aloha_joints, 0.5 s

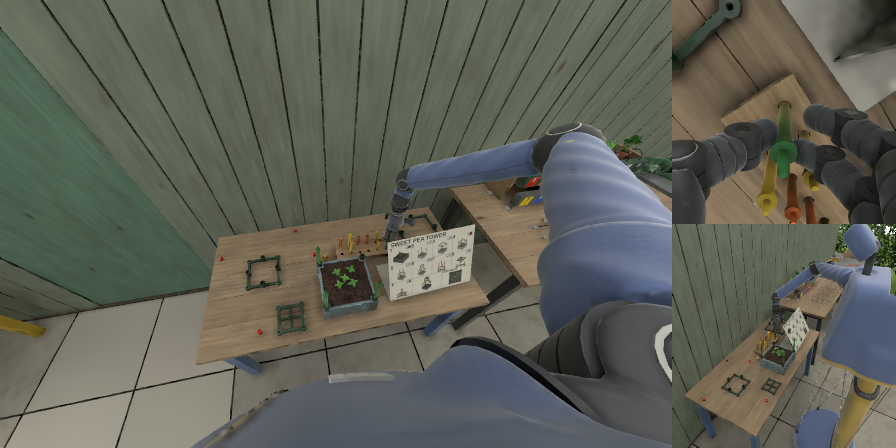R joints 82 49 -121 88 -54 -5 -10, 733 -448 134, 0 -2 -100, -75 66 -1, 13, tips 0 -16 177, 15 24 178, -15 15 179. Torso joints 901. Base. Camera 133 -27 1033, 63 -15 -76, -23 -97 0
[1.432, 0.863, -2.105, 1.533, -0.935, -0.088, -0.176, 0.08, 0.000, -0.016, 0.177, 0.015, 0.024, 0.178, -0.015, 0.015, 0.179, 0.901, 0.000, 0.000, 0.000]

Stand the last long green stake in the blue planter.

[1.432, 0.863, -2.105, 1.533, -0.935, -0.088, -0.176, 0.00, 0.000, -0.008, 0.174, 0.015, 0.024, 0.178, -0.015, -0.001, 0.174, 0.901, 0.000, 0.000, 0.000]
